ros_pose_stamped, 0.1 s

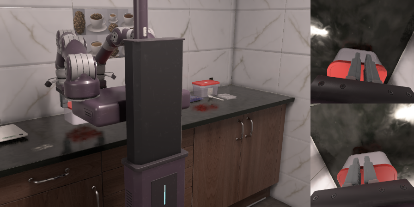R 605 -156 951, 8 1 -100, -100 1 -8, 13. L 606 53 952, 8 -1 -100, 100 0 8, 13. Base. Camera -1080 702 1411, 77 -58 -25, -60 -80 0
right_pose: {position: {x: 0.6051, y: -0.1556, z: 0.9506}, orientation: {x: -0.705, y: 0.708, z: -0.024, w: 0.033}}
right_gripper: {position: 0.0133}
left_pose: {position: {x: 0.6062, y: 0.0528, z: 0.9519}, orientation: {x: 0.708, y: 0.705, z: 0.028, w: 0.032}}
left_gripper: {position: 0.0132}
base: {forward: 0.0000, left: 0.0000, turn_left: 0.000}

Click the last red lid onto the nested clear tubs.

right_pose: {position: {x: 0.6052, y: -0.1468, z: 0.9410}, orientation: {x: -0.705, y: 0.708, z: -0.016, w: 0.045}}
right_gripper: {position: 0.0130}
left_pose: {position: {x: 0.6065, y: 0.0442, z: 0.9433}, orientation: {x: 0.709, y: 0.704, z: 0.018, w: 0.043}}
left_gripper: {position: 0.0130}
base: {forward: -0.0001, left: -0.0001, turn_left: 0.000}
